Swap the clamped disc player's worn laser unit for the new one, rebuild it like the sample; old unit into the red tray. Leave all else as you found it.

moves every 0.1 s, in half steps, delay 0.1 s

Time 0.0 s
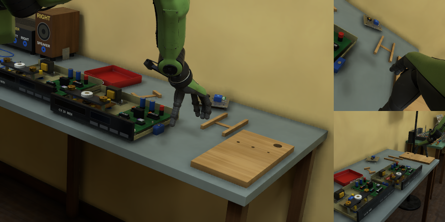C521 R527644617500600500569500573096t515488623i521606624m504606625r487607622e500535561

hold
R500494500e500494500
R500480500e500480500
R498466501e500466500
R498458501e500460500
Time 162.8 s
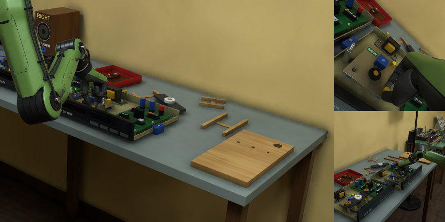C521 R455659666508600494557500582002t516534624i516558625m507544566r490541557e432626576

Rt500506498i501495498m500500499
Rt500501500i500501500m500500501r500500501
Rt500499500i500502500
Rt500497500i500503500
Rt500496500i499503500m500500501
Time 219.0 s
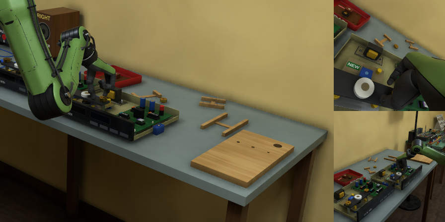C521 R459651668500600499575500566013t517527624i515567625m506544574r490541566e437625581

R527500460500524500500t498499500
R529504456498526501500t499499500
R537502480500524500500i499491499
R542498516500518500500
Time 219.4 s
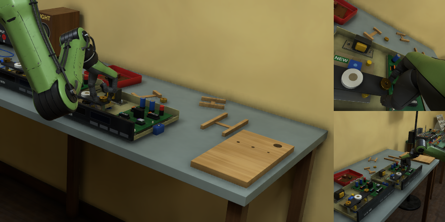C521 R464651659500600500585500552015t515526624i515569625m506544574r490541566e444620574

R516498538500500500500i500499500
R484500542498482501500
R474498542500474500500
R474496542502476499500t506504500
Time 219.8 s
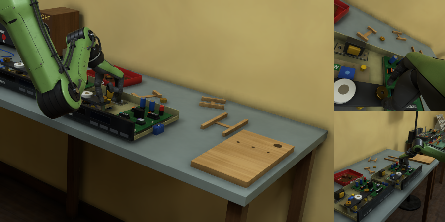C521 R466651665500600499585501553018t509523624i515567625m506544574r490541566e443623580

R463498517502478499500t510509500
R458502484500484500500t505509499
R483500463500500500500t501502500
R515498459500516500500t499499500
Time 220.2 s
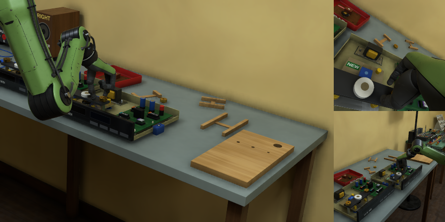C521 R459651668500600500575500566013t517527624i515567625m506544574r490541566e437625580

R527500460500524500500t498498500
R529504456498526501500
R537502480500524500500i499491499
R542498516500520500500i500495499
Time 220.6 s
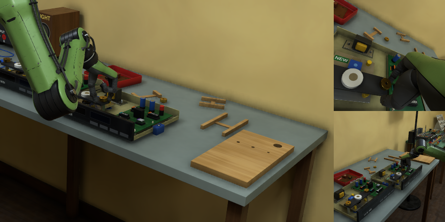C521 R464651659500600500585500552015t515526624i515569626m506544574r490541566e444620574

R516498538500500500500i500499500
R484500542500480500500
R474498542500474500500i500501500
R474496542502476499500t507505500
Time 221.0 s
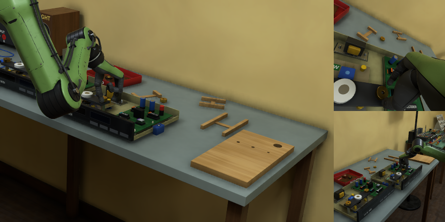C521 R466651665500600500585500553018t509522624i515567626m506544574r490541566e443623580

R463498517502478499500t510509500
R458502484500484500500t505509499
R483500463500500500500t500502500
R515498459500516500500t498499500
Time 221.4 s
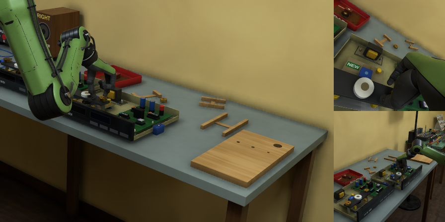C521 R459651668500600500575500566013t517528624i515567625m506544574r490541566e437625580

R527500460500524500500
R527504455498524501500
R526502471500520500500i500491499
R524498499500514500500
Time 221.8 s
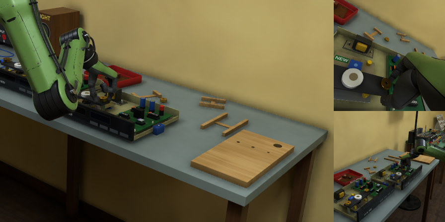C521 R463651660500600500584500555016t515527624i515571626m506544574r490541566e443621573

R517498512i500499500
hold
hold
R500498497500502500500
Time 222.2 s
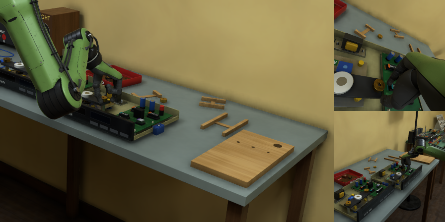C521 R466651660500600500587500549014t515527624i515567625m506544574r490541566e445620575

hold
R498500501500500500500
R500498503t500496500i500504500
R504482505499500498500
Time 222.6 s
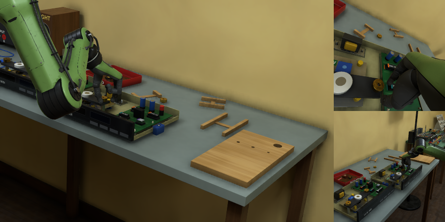C521 R466651660500600500587500549014t515527624i515567625m506544574r490541566e445621575

R511468514499502496500
R529470539500506497500
R545480561499508498500
R555490571500506500500
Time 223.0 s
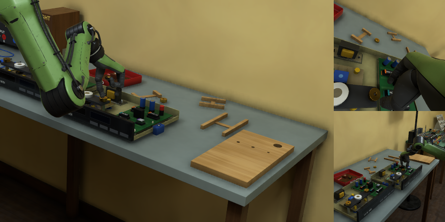C521 R471645666502600500589498546019t515523624i515571625m506544574r490541566e447621586

R559496573500504500500
R559498573
R558498571
R559500573503500500500
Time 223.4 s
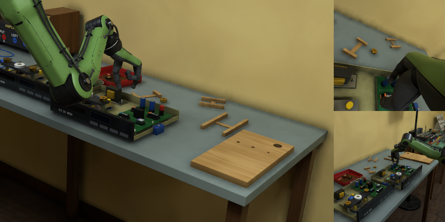C521 R483645682501600499590499544020t515523624i515571625m506544574r490541566e449620604

R559500573503498500500
R559500573502494499500
R559500573500494500500
R559502573500492500500
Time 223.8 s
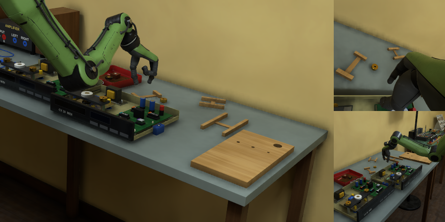C521 R494645697501600500589500546020t515523624i515571625m506544574r490541566e450616617

R557510570502490499500
R547526557502490499500
R535540541502492499500
R520544520502494499500
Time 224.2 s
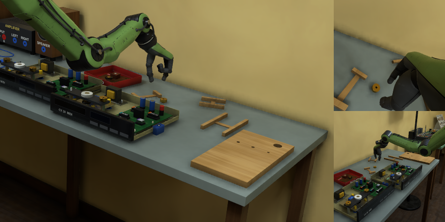C521 R507649713499600499585501552020t515523624i515571625m506544574r490541566e452605635

R506540505502496499500
R500524497
hold
hold
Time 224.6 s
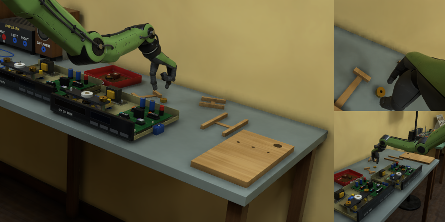C521 R509655715500600500584500554020t515523624i515571625m506544574r490541566e452605636

R500500500
R501502502
R505514504500498500500
R509528506500496500500
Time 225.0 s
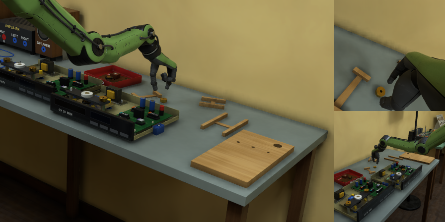C521 R509656715500600500584500555020t515523624i515571625m506544574r490541566e452605637

R512536506500496500500
R512536506502496499500
R507532502502496499500
R503524500500496500500
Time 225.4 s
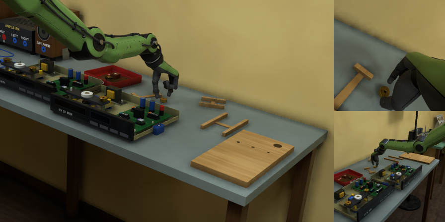C521 R511664716500600500582500557020t515523624i515571625m506544574r490541566e452602640

R500518500
R500514500
hold
hold
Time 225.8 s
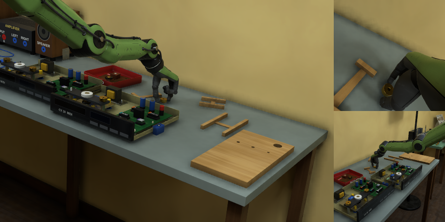C521 R511667716500600500581500558019t515523624i515571625m506544574r490541566e452600642

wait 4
Ri499500500
hold
hold
Rt500506500i500495500
Rt500505500
Rt500505500i500494500
R500502500t500505500i501494500
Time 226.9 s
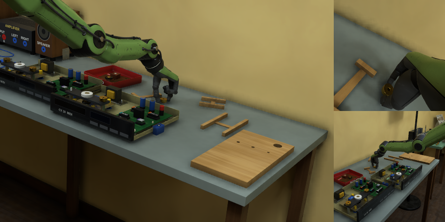C521 R512667716500600500581500558013t515527624i515567626m506544574r490541566e452600642

hold
R499502498t500503499i501495499
Rt501509497i502489497m500500498r500500498
Rt501515495i502483494m500500497r500500497
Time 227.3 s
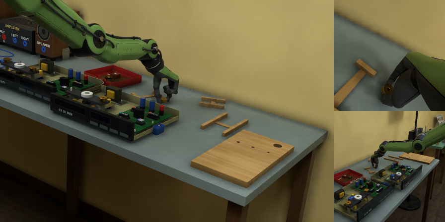C521 R512667716500600500581500558010t515529625i515565626m506544574r490541566e452600642

R500496500t501516495i502483494m500500497
R500488500499500498500t501517495i502482494m500500497r500500497
R501470502i503483495m500500497r500500497
R498454501498500497500m500500497
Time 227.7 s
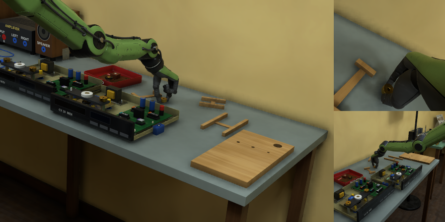C521 R512666716500600500581500558009t515530624i515563625m507544570r490541562e452602640

R493436500498500497500m500500497r500500497
R482420496498500497500
R460422487498498497500t502518495m500500497r500501497
R434442474
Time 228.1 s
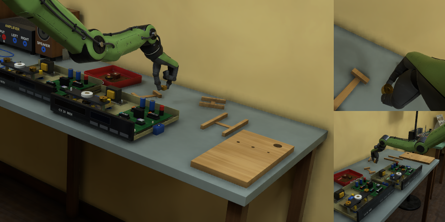C521 R510653715503600499581499558009t515530624i516563626m507544567r490541559e452604637

R413466467500494500500t502517495i502483494m500500497r500501498
R404484464498490501500
R400496462500488503500
R400500462500486503500m500501499r499501499
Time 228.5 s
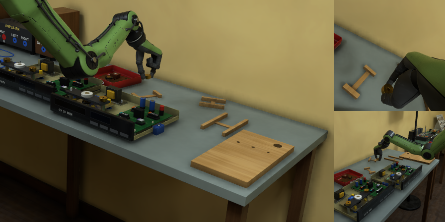C521 R491643707504600498578498563009t515530624i515563626m507544564r490542556e446617623

R400500462500484503500
R398498464500480503500
R397500465500476503500
R397500465500474503500
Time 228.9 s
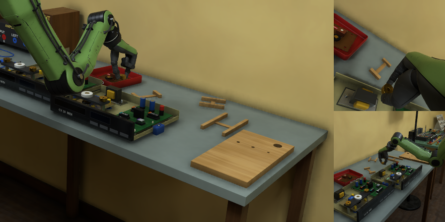C521 R472643699503600499570499571009t515530624i515563626m507545563r489543556e439623615

R398500464500474503500
R398500464500472503500
R405500466500472503500
R419502471500474503500
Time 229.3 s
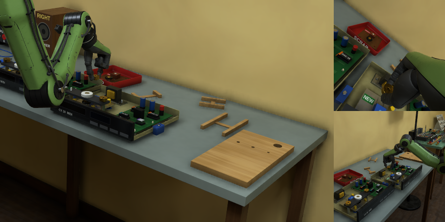C521 R450643691502600500554499584009t515530624i515563626m507545563r489543556e427629606

R434508479500478503500
R451516484501484502500
R470520490501490502500
R485520496500494500500
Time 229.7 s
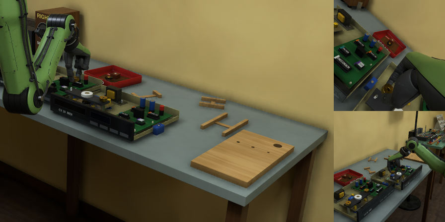C521 R435645685501600501539499592009t515530624i515563626m507545563r489543556e414632599

R494516499
R498508501
hold
hold
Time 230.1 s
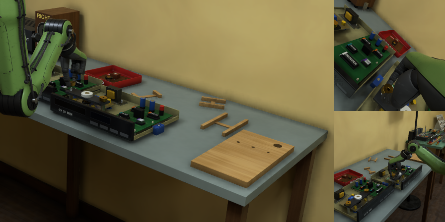C521 R434647685501600501537499593009t515530624i515563626m507545563r489543556e413633598

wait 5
R500500500
R503504500498502501500
R503508500
R501508502500500500500
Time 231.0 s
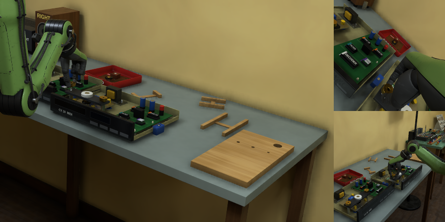C521 R435648685500600500538500592009t515530624i515563626m507545563r489543556e413633598

R500510500
R500510500
R500510500
hold
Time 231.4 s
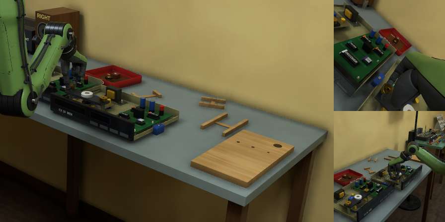C521 R434650685500600500538500592010t516529624i515563625m507545563r489543556e413633597

hold
Rt501513496i502488496
Rt500504499i501496499
Rt500499500i500501500
Rt500498500i500502500
Rt500497500i500503500
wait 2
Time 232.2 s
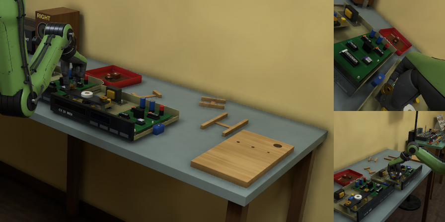C521 R435650685500600500538500592014t516526625i515566625m507545563r489543556e412633597

Rt500501500m500499505r500498504
R503500498i500501500m500498507r501497506
R518498491500508500500t499501500m500498508r501497507
R534498485500516500500m500500505r500499506
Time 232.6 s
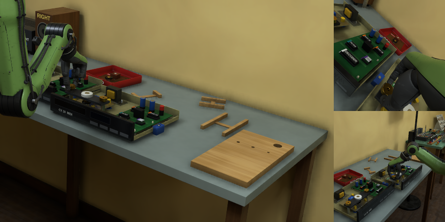C521 R435650685500600500539500592014t516526625i515567626m507543569r490540560e413633597

R530498500500514500500m499501503
R515500521500504500500m499500502
R488500524500492500500m500500502r500501501
R463500517500482500500
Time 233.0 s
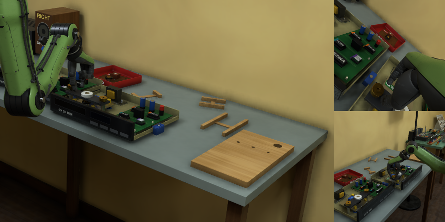C521 R439650686500600500543500590015t512525624i515568626m506543573r490540565e417632598

R453498517500478500500
R453498520503480500500t508504500
R461500494503486500500t509508499
R474500462500496500500t506508499
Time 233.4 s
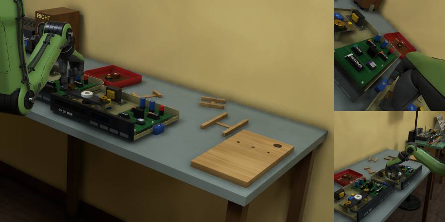C521 R430650688500600500531499595015t516525625i515568626m507543574r490541566e408633600

R505500459500508500500t500502500
R534498475500518500500t498499500
R544500482498522501500
R549502481497520500500i499493499
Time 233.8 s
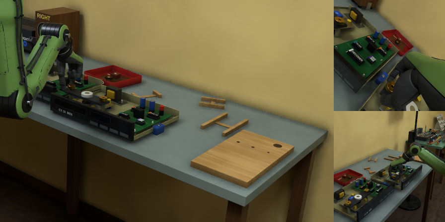C521 R433650682500600501538499593017t516527624i516575627m507543574r490541566e410633594

R541502505500514500500i499490498
R526498535
R495498541500492500500i500499500
R466500528499482498500i500501500
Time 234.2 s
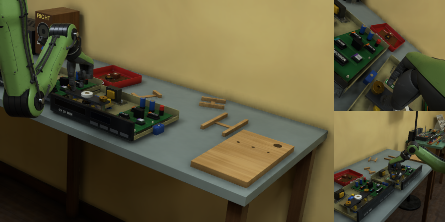C521 R439650686500600500543500590014t513525624i515566625m507543574r490541566e416632598

R454500519500480500500
R453500517501480502500t508504500i500501500
R461500494502486499500t509509500
R475502464
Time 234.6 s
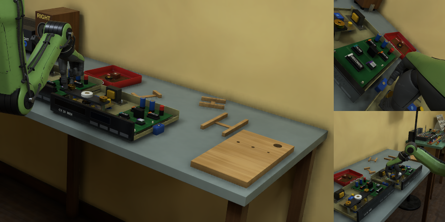C521 R430650688501600500530500595015t515525624i515567625m507543574r490541566e408633600

R505500459500508500500t501502500
R534498475501518502500t499499500
R546500481498522501500t498499500
R547502480497522500500i499493499
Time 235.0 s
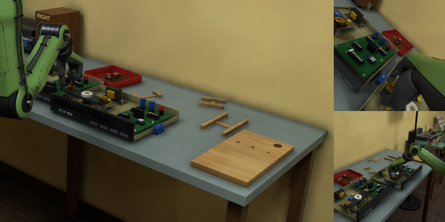C521 R434650682500600500540500592017t516527624i515574626m507543574r490541566e413633594

R541502505500514500500t499499500i499491499
R526498535
R495498541500494500500i500499500
R466502528500482500500i500501500
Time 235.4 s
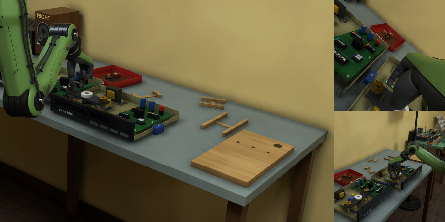C521 R440650685500600501545500589013t515526624i515566625m507543574r490541566e417632596

R453500520500478500500t502501500
R453500517500480500500t508505500
R462500493500486500500t509509499
R475502464
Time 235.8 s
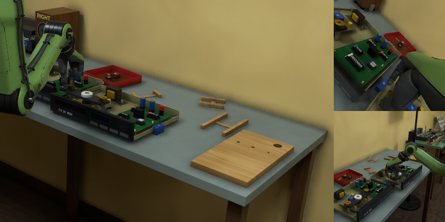C521 R430650688500600500530500595014t516526624i515567625m507543574r490541566e408633600

R505500459501508502500t500501500
R534498475501518502500
R546500481500522500500
R547502480497520500500t499499500i499493499
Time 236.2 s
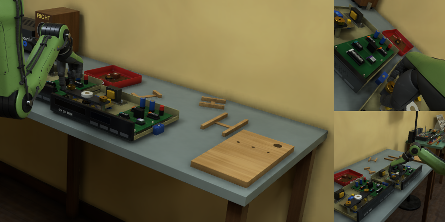C521 R434650682500600501540499592017t516527624i515574626m507543574r490541566e413633593

R541502505500514500500i500491499
R527498537
R494500539500494500500i500499500
R465500526499482498500i500501500
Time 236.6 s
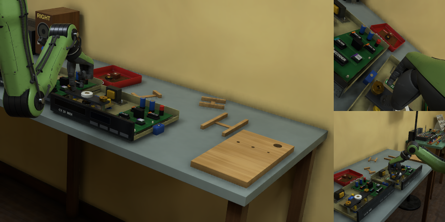C521 R439650686500600500543500590014t513526624i515566625m507543574r490541566e416632598

R454500519500478500500
R454500519500480500500t507504500
R461500494500486500500t508508500
R475500464t505507499
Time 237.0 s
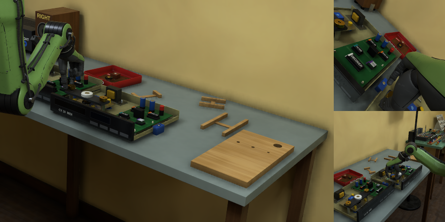C521 R431650689500600500531500595016t514524624i515567625m507543574r490541566e410633601

R506500461501508502500t501502500
R535500474501518502500t499500500
R545502479500522500500t498499500
R547502480498520501500
